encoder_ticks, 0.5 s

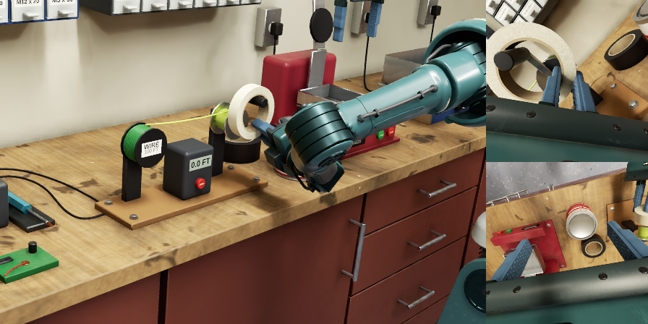R joints 126 2 -101 78 -53 89 -108, 413 57 344, 0 0 -100, 0 100 0, 110. L joints 46 73 -93 123 114 60 68, 471 268 148, 98 -17 10, 0 -50 -87, 17. Torso joints 487. Camera -537 1409 647, 63 -69 -35, -71 -70 9
3485,2076,893,2936,1449,3065,815,110,2567,2876,987,3442,3341,2729,2818,17,487

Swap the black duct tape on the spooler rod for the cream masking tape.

3485,2076,893,2937,1449,3064,815,110,2566,2876,987,3441,3342,2728,2813,44,488
